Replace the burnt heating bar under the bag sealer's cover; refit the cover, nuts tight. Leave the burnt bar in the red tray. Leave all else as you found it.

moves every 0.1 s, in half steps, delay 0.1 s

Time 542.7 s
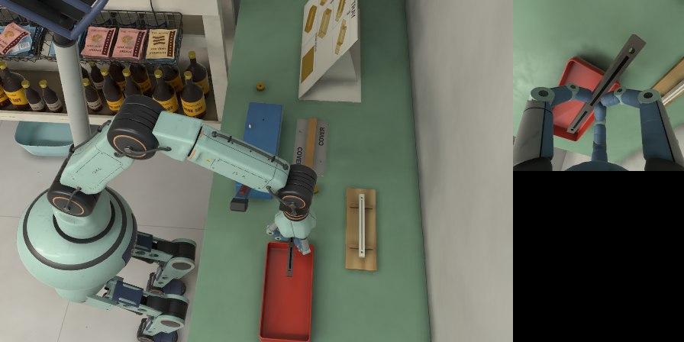C557 R513811396500600500600500491011t500482632i509508629m492508630e433721418

R497536403
R496534411
R497530421
R497522445
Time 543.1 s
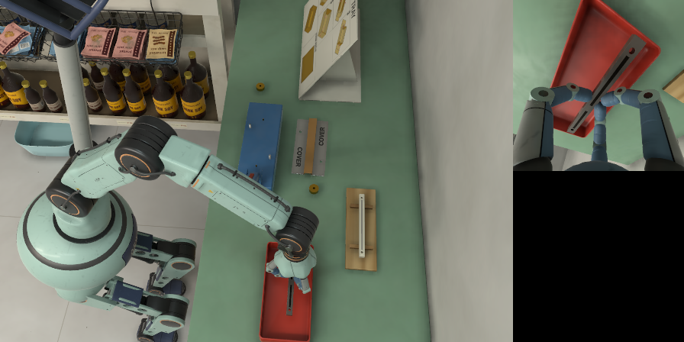C557 R512819375500600500600500491011t500482632i509508629m492508630e437726409

R498514467
R498506486
R499502496
hold
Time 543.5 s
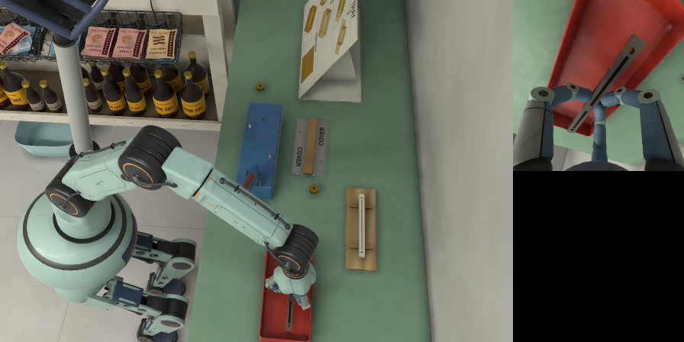C557 R512821369500600500600500491011t500482632i509508629m492508630e439729405

R500500502500498500500
hold
hold
R503504506498502500500
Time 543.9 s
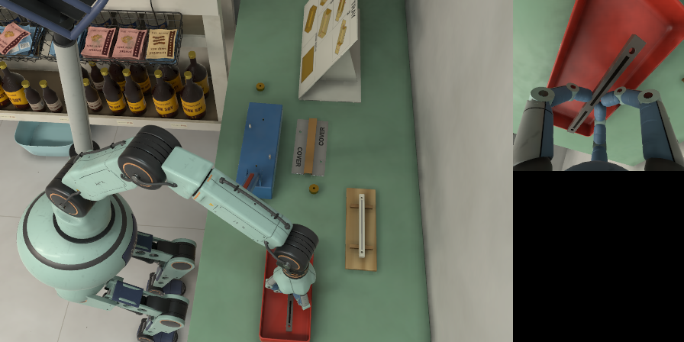C557 R512821369500600500600500492011t500482632i509508629m492508630e439729405

R504510513496502499500
R504520517494502499500
R504528515492502497500
R503536510
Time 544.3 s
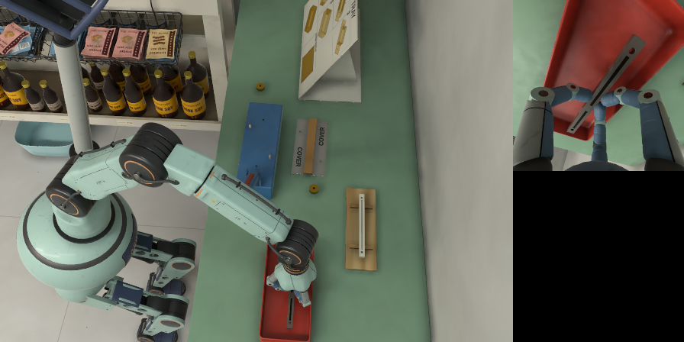C557 R513825372501600497600499490011t500482632i509508629m492508630e439729407

R499536504
R500530500
R500518500
R500508500
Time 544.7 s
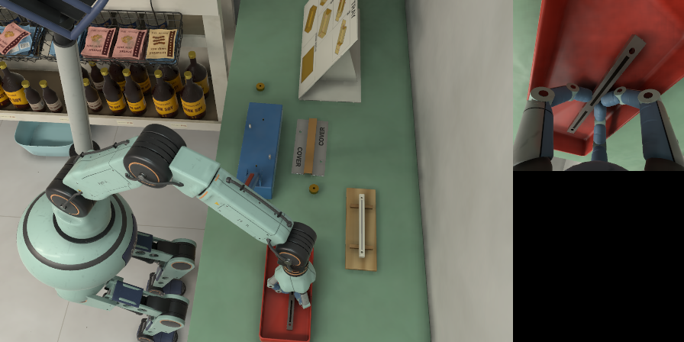C557 R513831372502600495599498490011t500482632i509508629m492508630e441730407

hold
hold
R500504500500498500500t500503498i499498499m501498498
Rt500501500i499500500m501500500
Rt500498500i502501500m498501500
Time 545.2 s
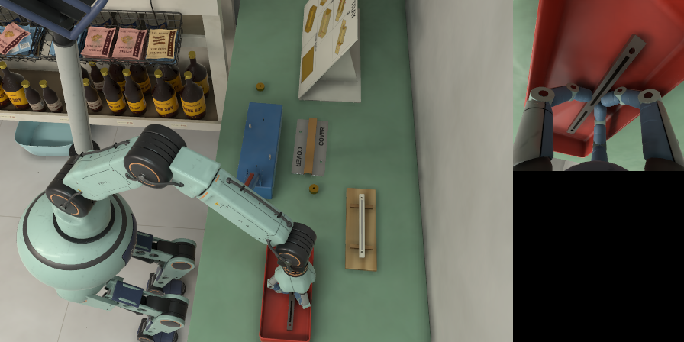C557 R513832372502600495600498491011t500482631i508508629m492508630e441731407

R500500500t500495500i504502500m496502500
R500492500t500492501i509504501m490504501
R500480500t500492501i511503502m489504502
R500464500t500498501i508502503m492502503
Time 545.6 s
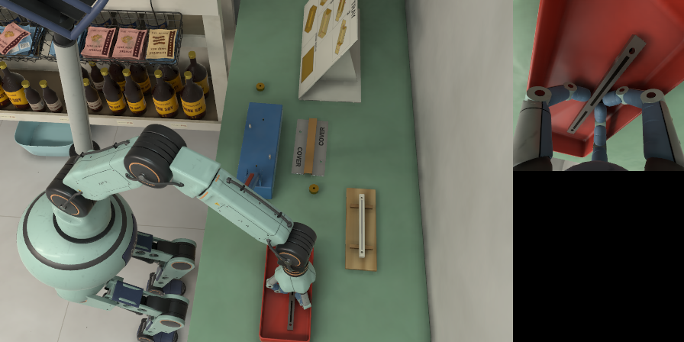C557 R513831372502600495600498491020t500477631i512510629m488510630e441730407

R502454502500502500500t500501501
R514452512m498500501
R532456529500500498500i501500501
R554460546501500496500t500501500
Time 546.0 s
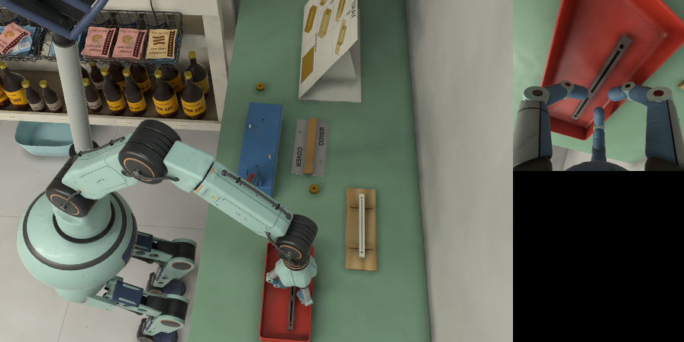C557 R514822373502600495599498490031t500475633i520512632m480512632e439728408

R568468560501500494500
R576482567501498492500
R579494571503498490500
R579506571503500490500
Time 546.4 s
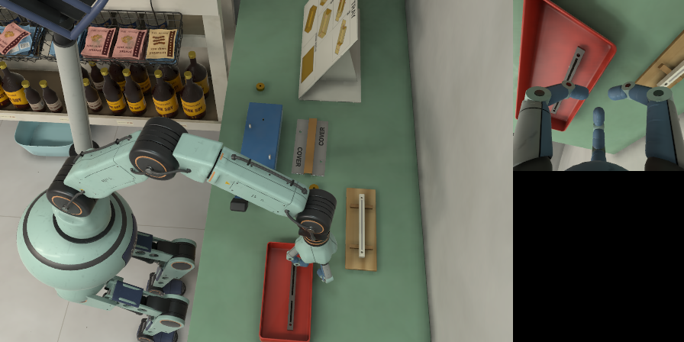C557 R528815386506600496599494491031t500476633i520512633m480512632e444732412

R579510571503500490500
R579512571501500490500
R577514569501500490500
R570514564503500492500
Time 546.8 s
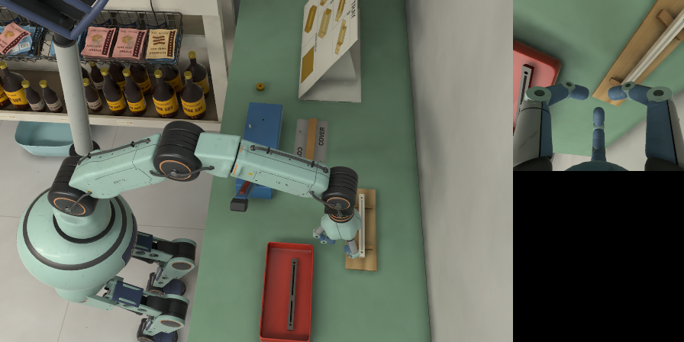C557 R545817401512599497599488491031t500476633i520512633m480512632e453742417

R561512557503500494500
R543510540501500496500
R527506526
R513502510
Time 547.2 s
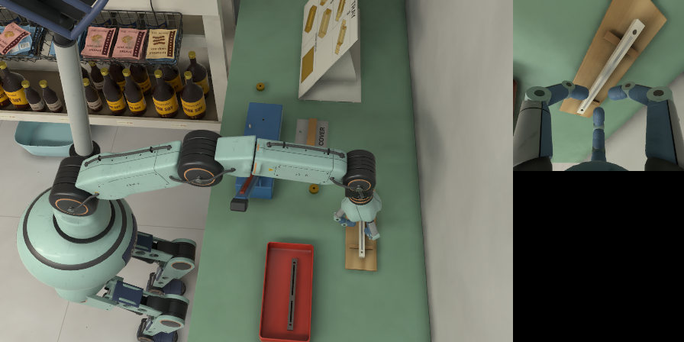C557 R558819414516599498598484491031t500476633i520512633m480512632e462756422

hold
hold
hold
R499508506
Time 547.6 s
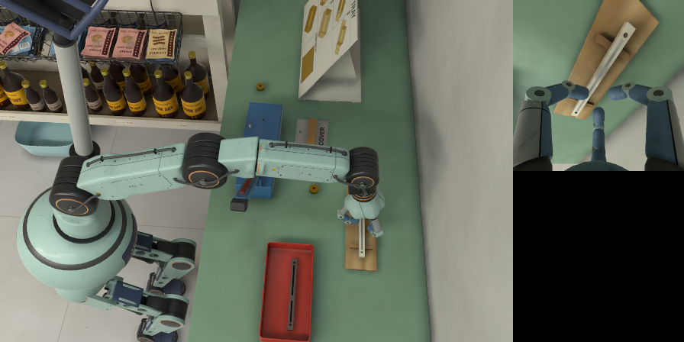C557 R560820415516599498598484491031t500476633i520512633m480512632e463759422

R501516510
R501528510
R499538506
R500534502
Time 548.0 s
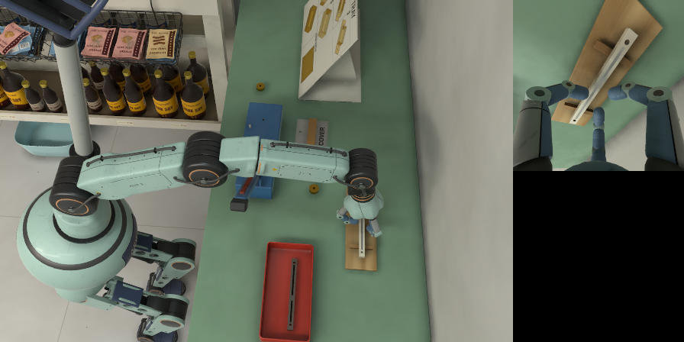C557 R560824417516599498598484491031t500476633i520512633m480512632e463759423

R500522500
R500510500
hold
hold
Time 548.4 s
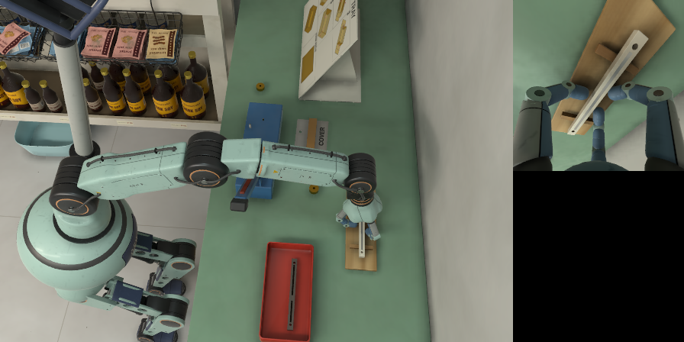C557 R560829417516599498598484491031t500476633i520512633m480512632e464759423

hold
Rt500505500i496497500m504497500
hold
Rt500505500i496497500
Rt500504500i495497500m504498500
Rt500499500m504498500
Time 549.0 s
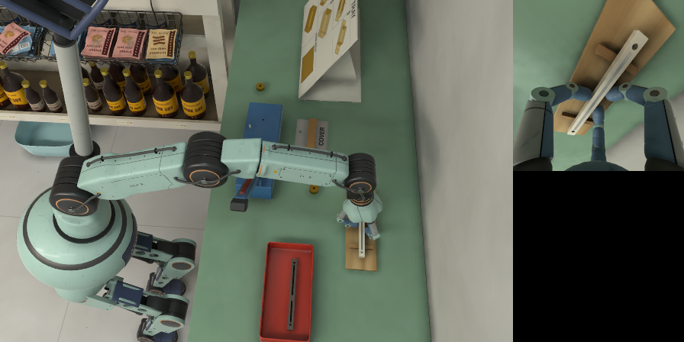C557 R560828417516599498598484491023t500481633i517510633m483510632e464759423

Rt500499499i498499499m501499499
Rt500502497i496497496m503497497
Rt500506496i494496494m506496495
Rt500507496i494496495m507496495
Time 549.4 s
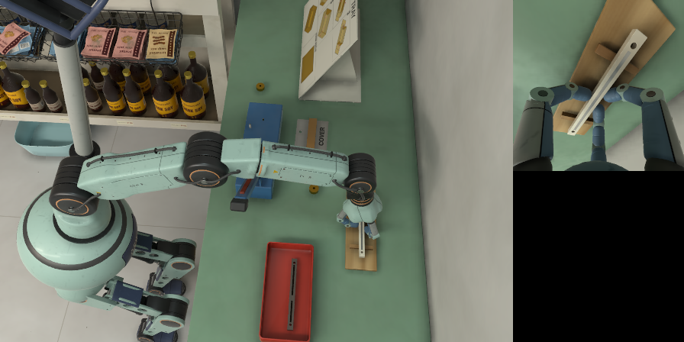C557 R560828417516599498598484491019t500480632i514508632m485509632e464759423

Rt500507497i495496497m506496497
R500498500t500507497
R500488500i495496497m504496498
R498476502
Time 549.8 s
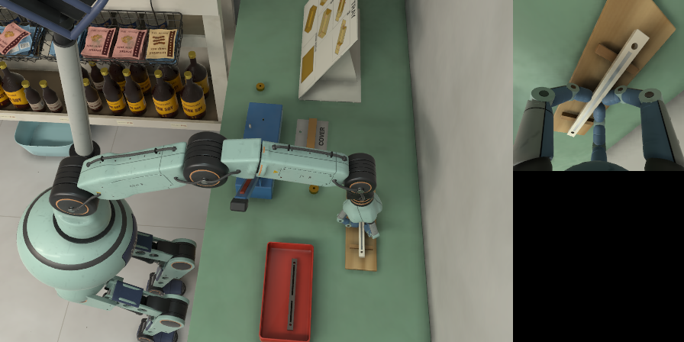C557 R560828417516599498598484491013t500482632i510508630m490508630e464759423

R488466514
R476458531500500502500
R458456553501502508500
R444460571500502514500
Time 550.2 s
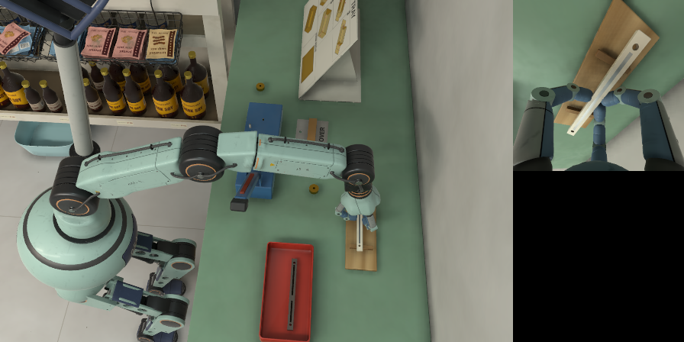C557 R557822420516599498598484491011t500482632i509508629m490507630e461753425

R434464582500502516500
R432470585501502518500
R430474585501502518500
R432478583500504518500
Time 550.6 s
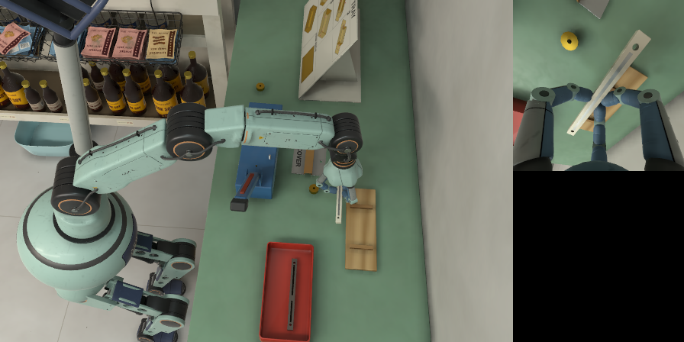C557 R543814437505600499599495489011t500482632i509508629m491507630e454742432

R430478585500504518500
R428480583502502516500i498495498
R426484583502500512500
R422486582
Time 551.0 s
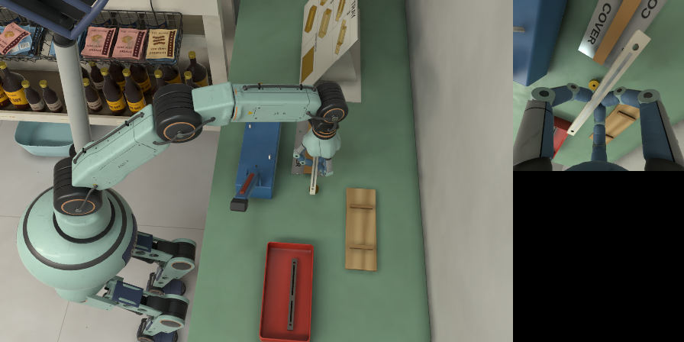C557 R527809455493600498599507487011t500482632i509508629m491507630e448735439

R419492578499500504500
R413498571
R414506555
R418512537502500500500
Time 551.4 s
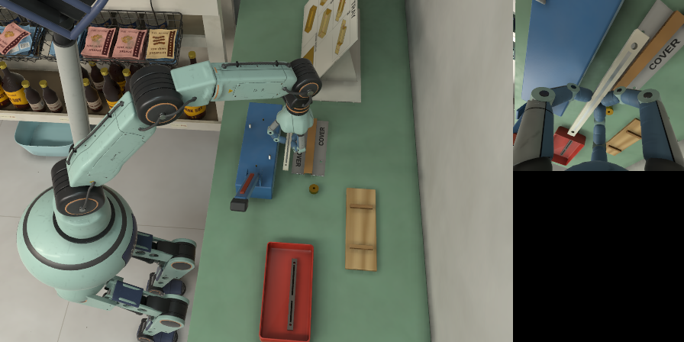C557 R510808471490599498599510487011t500482632i509507629m491508630e437725444

R441512520
R463510507
R484506502
hold
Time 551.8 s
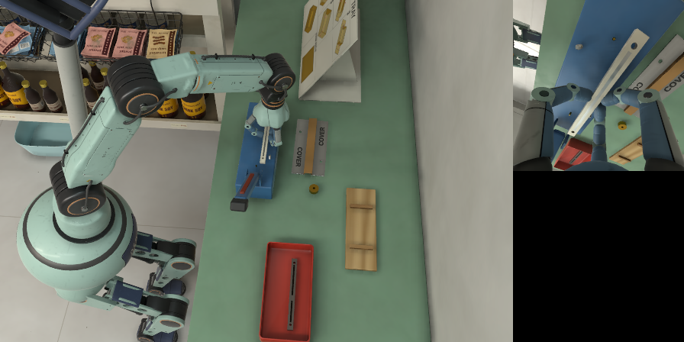C557 R496810477490599499599510487011t500482632i509507629m491508630e429718443

hold
R494508499
R486516498500502502500
R484518498
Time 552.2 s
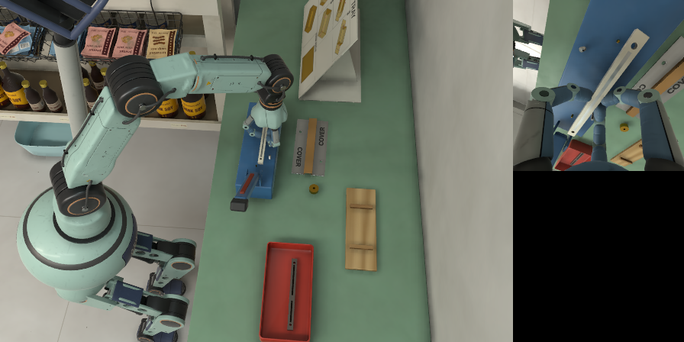C557 R495811477489599499599510487011t500482632i509507629m491508630e429718443

R486516498
R490510499
hold
hold
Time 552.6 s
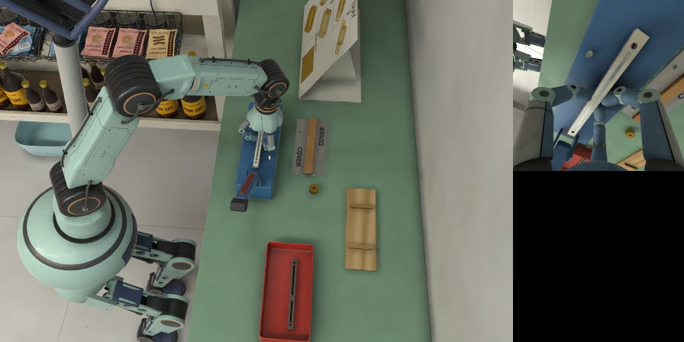C557 R492815476489599499598511486011t500482632i509507629m491508630e428718443

hold
R502504500
R502508500i497496497
R500510500
R500510500
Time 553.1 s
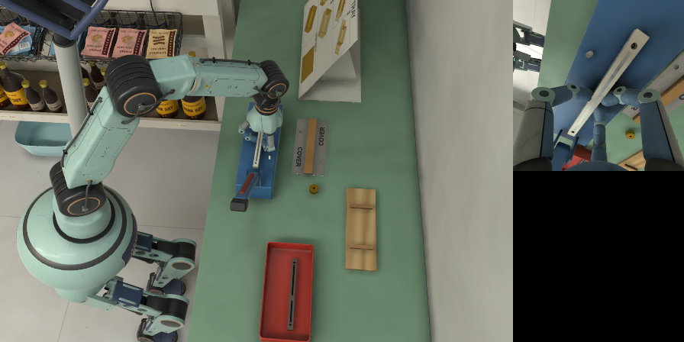C557 R492816476489599499598511486011t500482632i509507629m491508630e428718443

R500508500
hold
hold
R502504502t500505498i498497499m502497498
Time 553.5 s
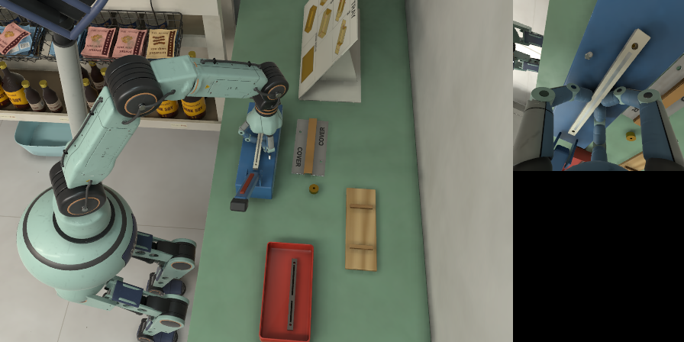C557 R492817476489599499598511486011t500482632i508507629m491508629e429718443

R501504504t500502499i499499499m501499499
R501502506t500499500i501500500m499501500
R503502508t500497500i503501500m497501500
R501502508t500495500i505502500m495502500
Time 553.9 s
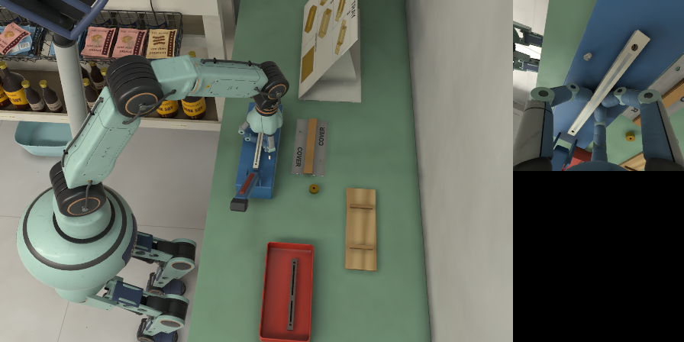C557 R492817477489599499598511486013t500481632i508508629m490509629e429718443

Rt500494500i510504502m491504502
Rt500494501i512504504m490504503
Rt500497501i513504505m489503504
Rt500497501i515506505m487505504
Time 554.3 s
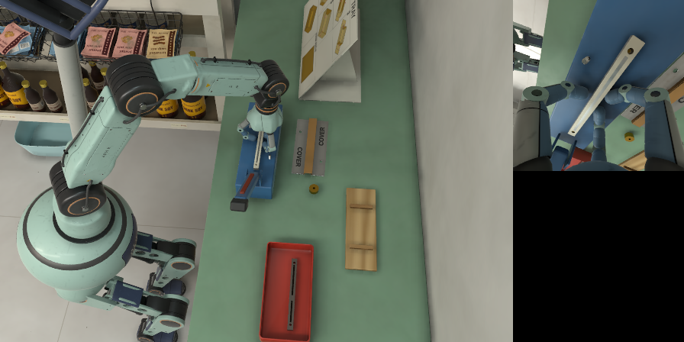C557 R492816478489599499598511486026t500475632i515510629m484511630e429718444

R500502500t500496500i517507504m486506503
R500498500i516507504m487506502
R502492500i513506504m490505502
R502484500m495503501
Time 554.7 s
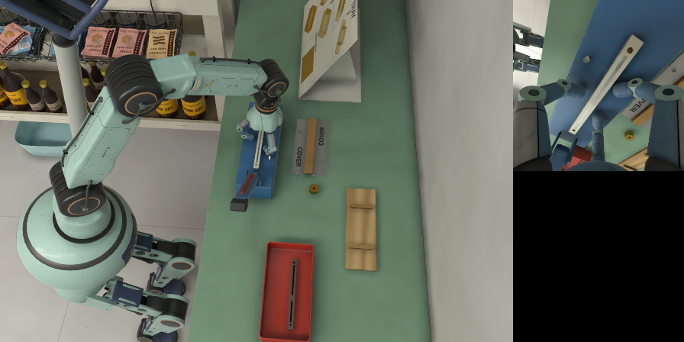C557 R492815478489599499598511486048t500471632i530515632m470516633e428718443

R508470499i504503502
R522462499i494498499m504499500
R551466499500500498500i491497498m507497499
R577476501501500494500i491496498m507497499
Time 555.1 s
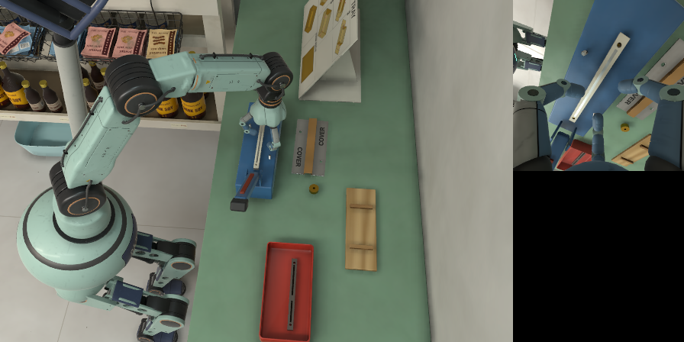C557 R496809478489599499598511486053t500470632i533518634m468518633e428718443

R591492502501500492500
R598508506501500490500
R591532513501500490500
R578554517499500490500
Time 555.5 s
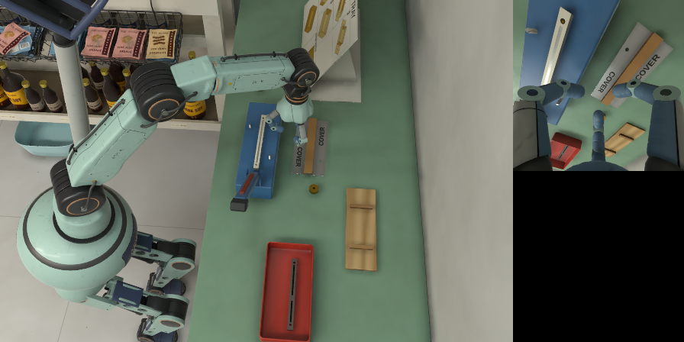C557 R516808479494600500599505486044t500470632i526515633m474515633e439727446

R562566519499500492500
R546564518501500494500
R529548512
R513530508501500496500
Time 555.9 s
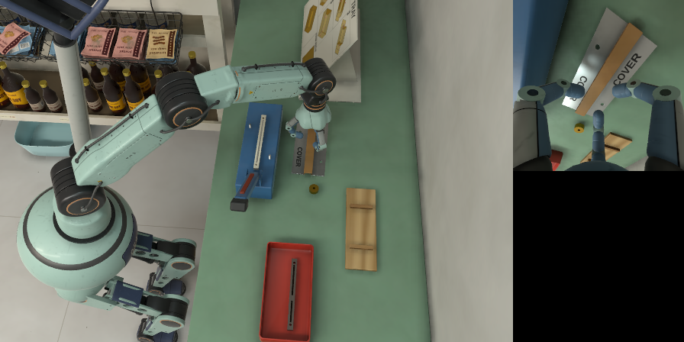C557 R527820482498600499599502486044t500470632i526515633m474515633e450740451

R505514505
hold
hold
hold
R498510500
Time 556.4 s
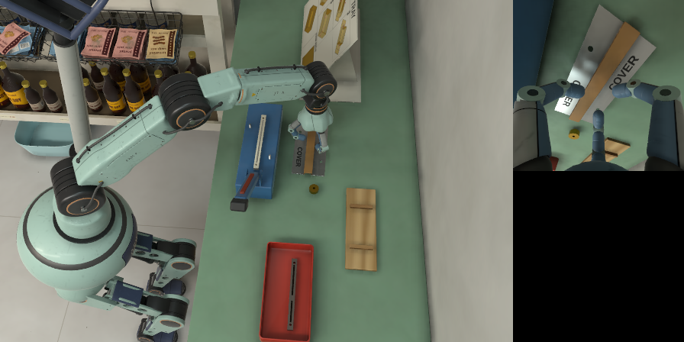C557 R529824483500600500599500486044t500470632i526515633m474515633e451742452

R498520500500498500500
R500530500
R500534500
R500530500
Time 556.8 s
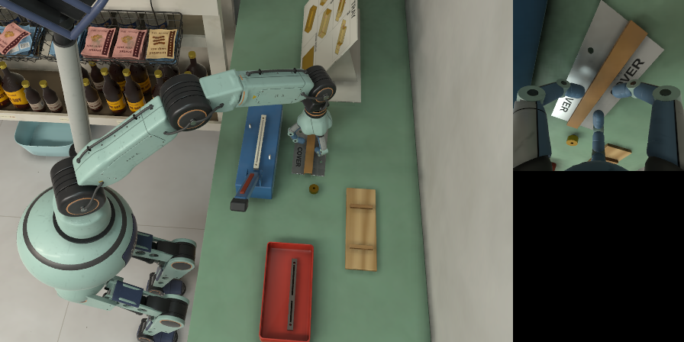C557 R529829483500600500599500487044t500470632i526515633m474515633e452743452

R500520500
R500510500
hold
Rt500499501i497499499m503498499
Rt500502500i494497498m506496497
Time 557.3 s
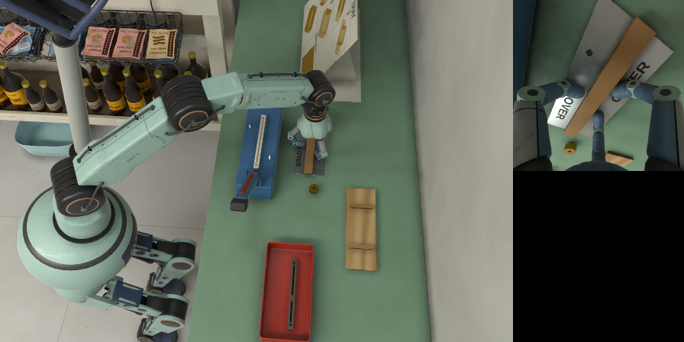C557 R529832483500600500599500487043t500470632i526514632m474515632e452744452

Rt500505499i491495496m509494496
Rt500507498i490494496m510494496
hold
R500502502t500505499i495496499
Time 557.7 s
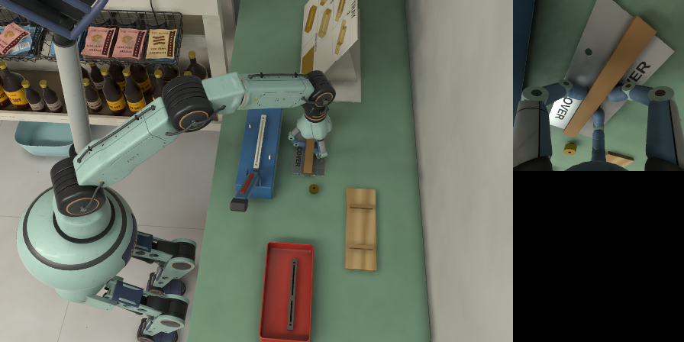C557 R529832483500600500599500487030t500474631i518511629m481511629e452744452

Rt500506498m504496499
Rt500507498i497495499
Rt500507498i496495499m504495499
hold
hold
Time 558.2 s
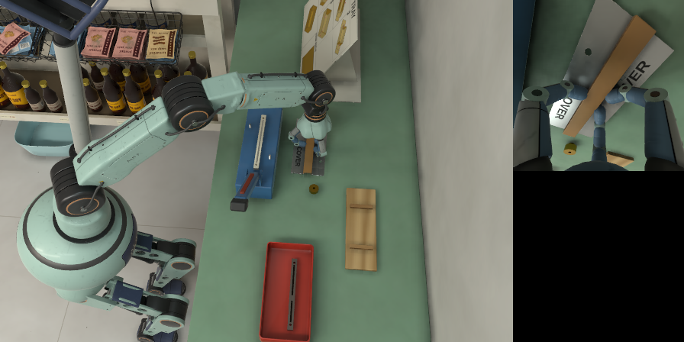C557 R529832483500600500599500487025t500475631i514511630m486511630e452744452

Ri498494498m502494498
hold
R500502500
R500494500
R500482500
R496462499i499493497m501493498
R490444497
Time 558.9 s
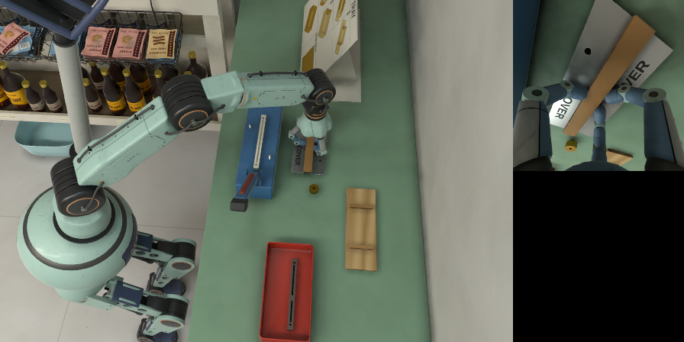C557 R529829483500600500599500487024t500475632i514510631m486511630e452744452

R482424496
R475412492
R459414488
R442426484
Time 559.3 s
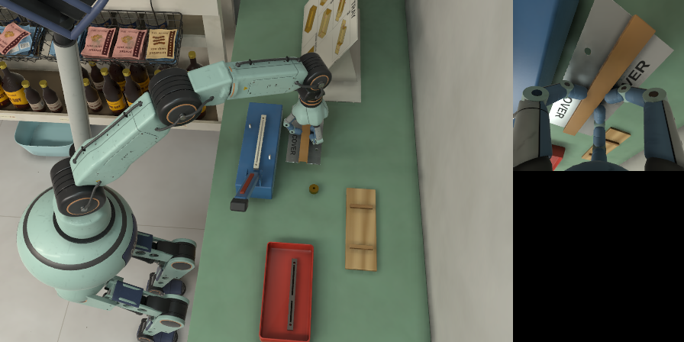C557 R524813482500600500599500487024t500474632i514510630m486510631e447736450

R424450477
R417476474i500493498m500493498
R420500477
R434516481
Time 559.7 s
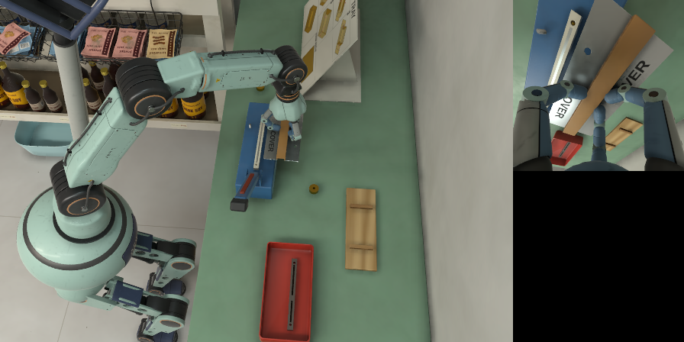C557 R508804477501600500599499487024t500474632i514510631m486510631e433721444

R455520488
R475514492
R488508496
hold
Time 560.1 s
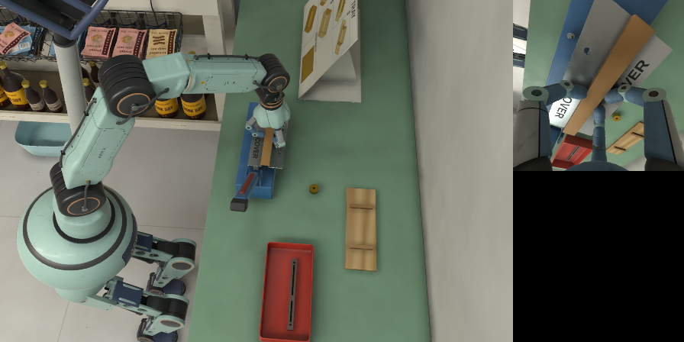C557 R499808474500600500599500487024t500474632i515510631m486510631e425716441

hold
R500498500
hold
R494502501
R488506502
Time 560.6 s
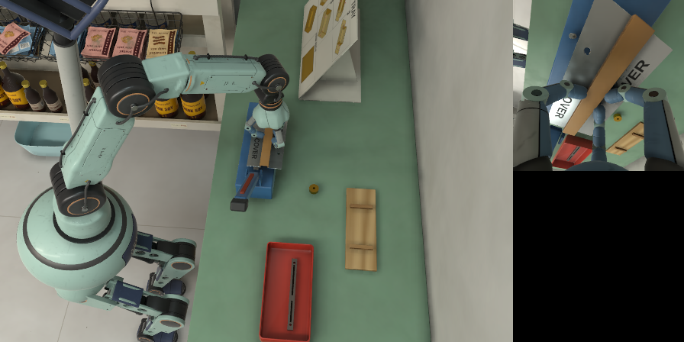C557 R499808474500600500599500487024t500474632i515510631m486510631e425716441

R479508505498500500500
R473510506496500499500
R477508507
R485506504498500498500
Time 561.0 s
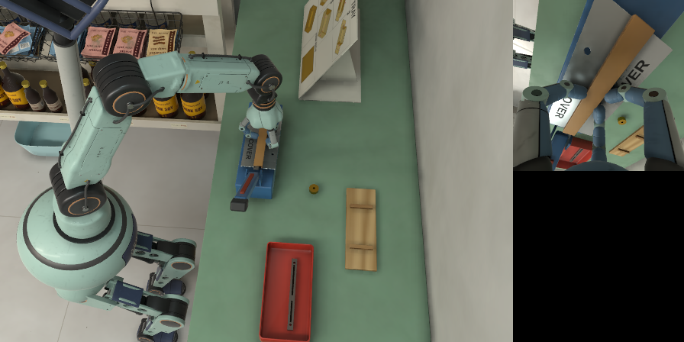C557 R495810475500600498599499487024t500474632i515510631m486510631e423714441

R492502501
hold
R500500500
hold
hold
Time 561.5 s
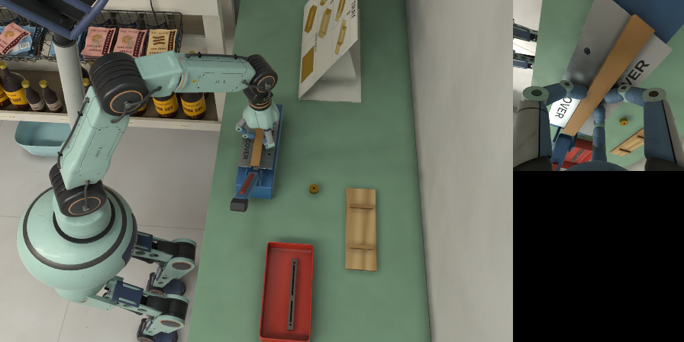C557 R493811476501600497599498487024t500474632i515510631m486510631e422714441

R500504500
R500508500
R502512500
R500514500
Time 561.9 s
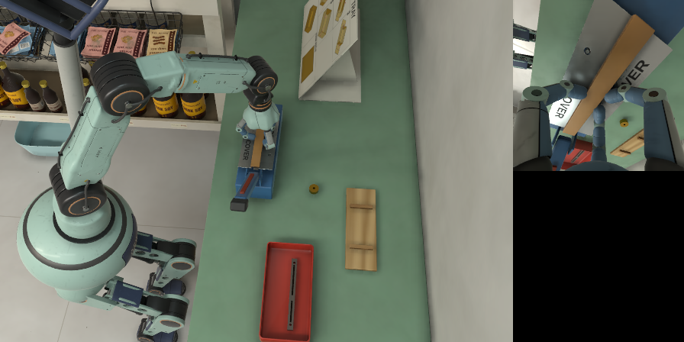C557 R493812476501600497599498487024t500474632i515510631m486510631e422714441

R500514500
R500514500
hold
hold
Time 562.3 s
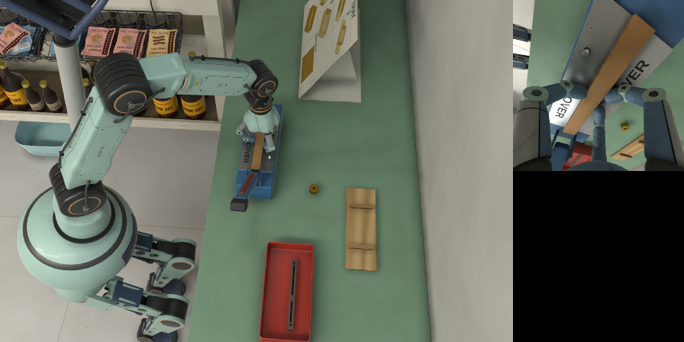C557 R493815476501600497599498487025t500474632i515510631m486510631e424715442

R500502502t500506497i499496498m500497498
R499500504t500502499i500498499m500498499
R501496506t500499500i501500500m499500500
R501492508t500497500i503501500m497501500
R501484506t500495499i505503500m496503500
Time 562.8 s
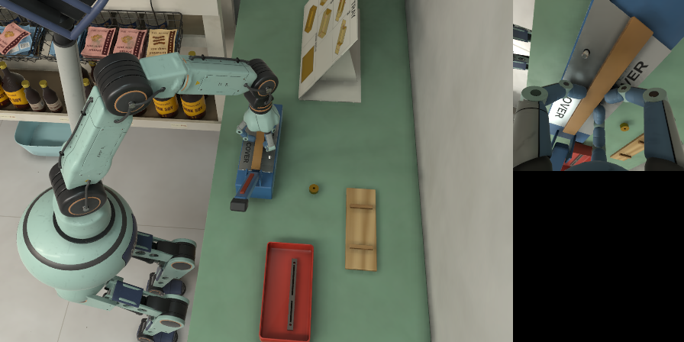C557 R493815477501600497599498487026t500473633i515510630m485510631e424715442

R502478500t500494500i510505501m491504501
R507468493500496500500t500499501i508504502
R518462484500488500500t500502501
R535464468500466502500t500503500m497501501
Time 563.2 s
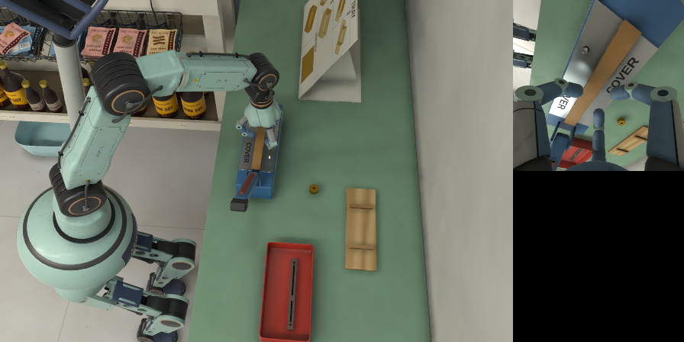C557 R494809476502600498599498489041t500468633i523514632m477514632e422714441

R553474455499440504500
R564496444499420504500
R567516443500410502500
R565532442502404502500
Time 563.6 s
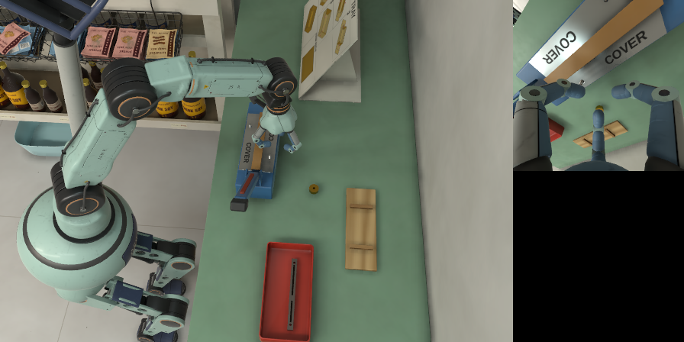C557 R506806466501600498593500536042t500471632i524515632m475514632e427716440

R562542444502404502500
R560550446500404502500
R556552447500408500500
R549552452500422500500
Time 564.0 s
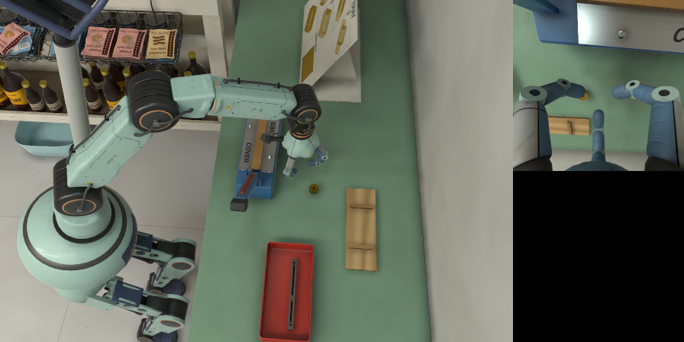C557 R520815454500600500547500588042t500471632i524515632m475514632e438724438

R540548457500440500500
R530536470500464500500
R519522482500484500500
R507510491
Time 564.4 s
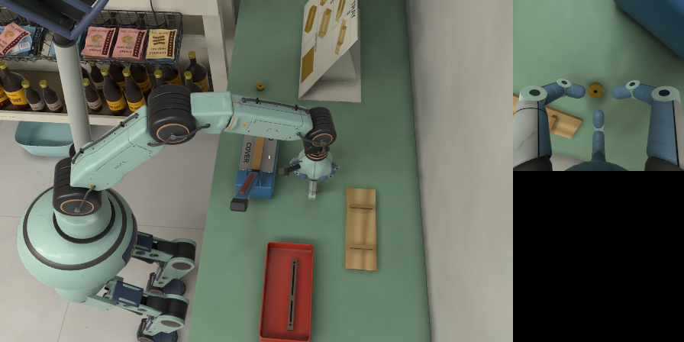C557 R528824446499600500511500599042t500471632i524515632m475514632e447733435

hold
R500500500
hold
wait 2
R500504500500488500500t500502500i499499500m501499500
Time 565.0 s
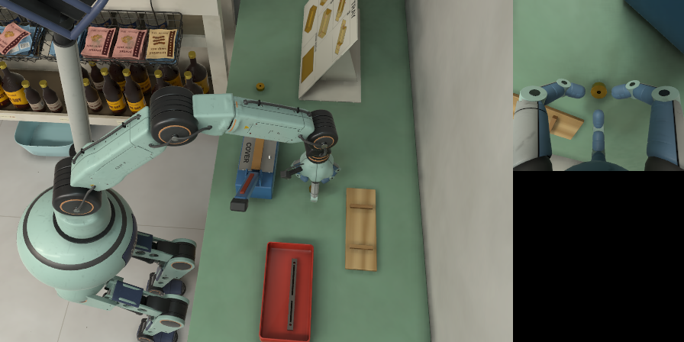C557 R528825446500600500510500599042t500471632i524515632m475514632e448734435

R500510500500476500500t500504499i496497498m504498498
R500518500500472500500t500502500i499499500m501499500
R500522500500474500500t500504498i496497498m504498498
R500520500500484500500t500501500i500499500m501500500
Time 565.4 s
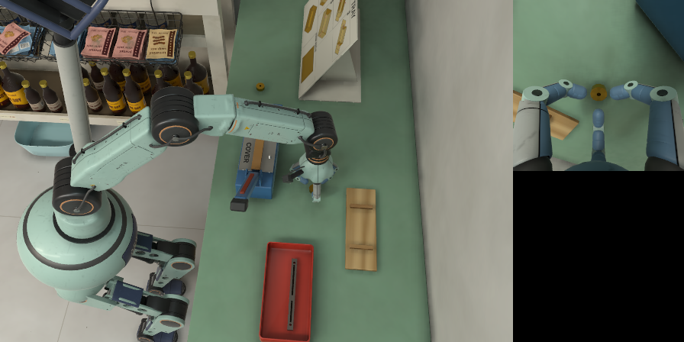C557 R528827446500600500496500600036t500474632i522513631m477513631e448734435

R500516500t500503499i496497499m504498499
Rt500499501i500500501m500500501
Rt500502499i496498499m504498499
R500500500t500499501i502501501m499501501
